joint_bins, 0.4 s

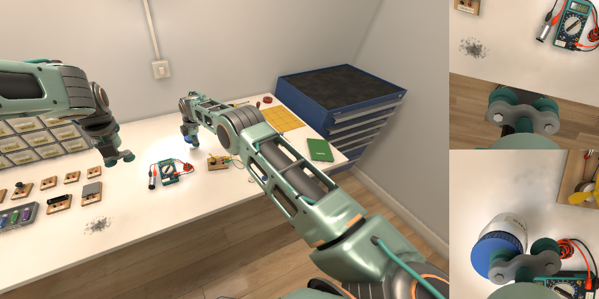R joints 101 -9 2 34 1 -59 88, 759 -140 845, 12 2 -99, -98 -16 -12, 0. L joints 142 -1 27 90 25 -52 3, 569 106 1011, 0 0 -100, 0 -100 0, 40. Torso joints 606. Camera 125 -31 1410, 66 -27 -70, -38 -93 0

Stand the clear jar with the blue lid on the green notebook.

152 132 131 159 128 134 126 0 128 128 128 127 128 128 128 255 128
